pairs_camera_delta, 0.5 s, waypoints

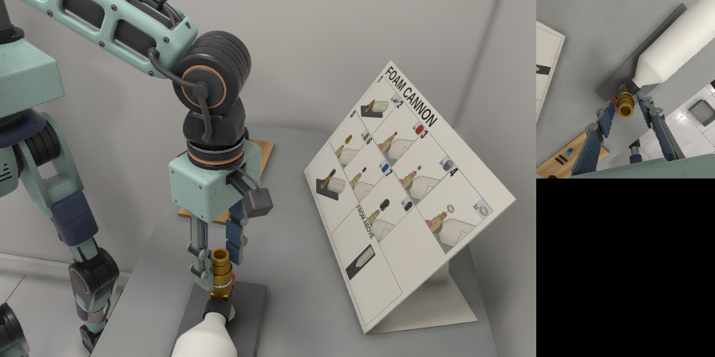R -66 115 626, -4 79 62, -61 47 -64, 48. Camera 620, 4 -79 -61

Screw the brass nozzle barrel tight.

position x=+0 y=+0 z=+0 rotation rx=+0.0 ry=+0.3 rz=+0.2 grip=-20
